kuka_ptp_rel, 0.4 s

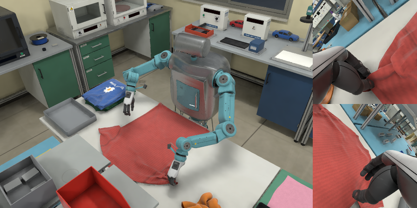R joints 63 45 -43 121 52 -87 35, 513 -179 156, 1 1 -100, 93 37 2, 36, tips 15 21 124, 21 72 126, 4 72 125. L joints 57 34 -41 76 24 -70 44, 665 323 24, 4 1 -100, -95 -31 -4, 0, tips 15 -34 124, 21 -50 126, 5 -49 126. Torso joints 250. Base. Camera 1309 896 1204, -55 -58 -60, -70 72 -4

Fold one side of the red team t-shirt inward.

R: PTP_REL {A1 0.84, A2 -2.07, A3 -1.40, A4 3.47, A5 2.13, A6 -1.71, A7 -1.59}
R: GRIP(36.3)
L: GRIP(0.0)
